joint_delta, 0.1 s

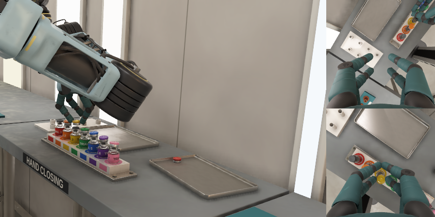R joints 60 14 -70 108 47 -96 140, 439 49 100, 31 17 -94, 50 -87 0, 0, tips 19 -4 131, 19 9 131, -19 18 131, -19 -17 131. L joints 111 68 -103 107 -75 81 -112, 478 265 205, 12 -23 -97, -87 -50 1, 31, tips 19 24 131, 19 -24 131, -19 -24 131, -19 24 131. Torso joints 712. Base. Camera -165 -859 332, 70 69 -18, 71 -70 7

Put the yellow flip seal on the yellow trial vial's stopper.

R495500497500495506499500t500503499i500497499m500495498r500505498 L500500500500500500500499t500500500i500500500m500500500r500500500 B500500500
